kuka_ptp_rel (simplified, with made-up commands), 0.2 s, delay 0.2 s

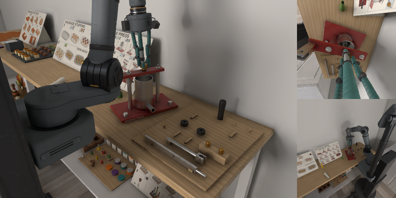R joints 19 -46 11 99 -32 88 -129, 491 62 220, 0 -12 -99, 74 67 -8, 29. Torso joints 765. Base. Camera -152 -612 546, 62 62 -47, 71 -71 0

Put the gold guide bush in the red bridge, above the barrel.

PTP_REL {A1 -0.07, A2 -0.10, A3 0.16, A4 0.24, A5 0.20, A6 -0.50, A7 0.39}
GRIP(0.0)
